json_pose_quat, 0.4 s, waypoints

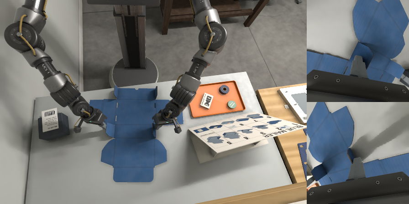R 680 -112 58, 27 34 -90, -25 -88 -41, 0. L 686 162 57, 25 -35 -90, 21 -89 40, 0. Base. Camera 862 101 910, -35 5 -94, 2 100 4
{"right": {"position": [0.680, -0.112, 0.058], "rotation": [0.195, -0.963, 0.150, -0.109], "gripper": 0.000}, "left": {"position": [0.686, 0.162, 0.057], "rotation": [0.195, 0.967, 0.129, 0.104], "gripper": 0.000}, "base": [0.000, 0.000, 0.000]}

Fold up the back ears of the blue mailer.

{"right": {"position": [0.682, -0.068, 0.034], "rotation": [0.151, -0.973, 0.132, -0.118]}, "left": {"position": [0.685, 0.117, 0.034], "rotation": [0.154, 0.975, 0.111, 0.113]}}
